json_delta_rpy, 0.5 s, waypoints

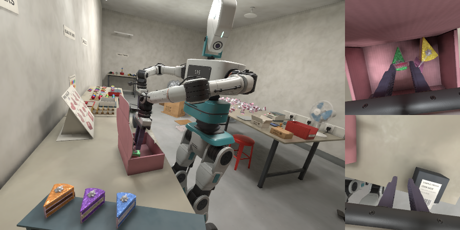R 350 -333 901, 0 0 -100, -4 -100 0, 29. L 465 1 814, 14 -1 -99, -3 -100 1, 37. Base. Camera 712 723 1236, -50 -82 -29, -87 48 13

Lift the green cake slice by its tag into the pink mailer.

{"right": {"position": {"x": 0.4, "y": 0.8, "z": -0.7}, "rotation": {"roll": -0.4, "pitch": -0.1, "yaw": 0.0}}, "left": {"rotation": {"roll": 0.0, "pitch": -0.1, "yaw": 0.0}, "grip": 0.39}, "base": {"forward": -0.3, "left": -0.1, "turn_left": 0.0}}
